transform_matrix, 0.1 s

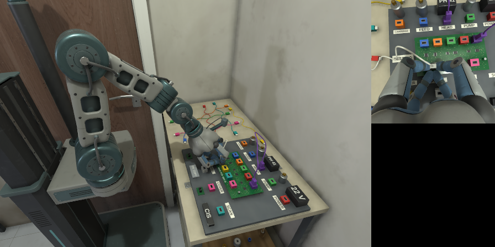R 495 -108 45, 51 -5 -86, -67 -65 -36, 9, tips 0 -20 155, 19 0 155, 0 9 151, -9 0 151. Base. Camera 295 -598 562, 14 82 -56, 98 -20 -5
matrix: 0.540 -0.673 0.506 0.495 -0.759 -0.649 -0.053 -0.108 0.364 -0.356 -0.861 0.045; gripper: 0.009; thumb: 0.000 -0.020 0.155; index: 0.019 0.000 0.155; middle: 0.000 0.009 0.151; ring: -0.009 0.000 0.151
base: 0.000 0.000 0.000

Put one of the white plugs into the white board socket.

matrix: 0.546 -0.679 0.491 0.492 -0.760 -0.648 -0.052 -0.108 0.354 -0.344 -0.869 0.036; gripper: 0.000; thumb: 0.000 -0.002 0.146; index: -0.008 0.001 0.139; middle: 0.000 -0.007 0.140; ring: 0.006 0.000 0.141
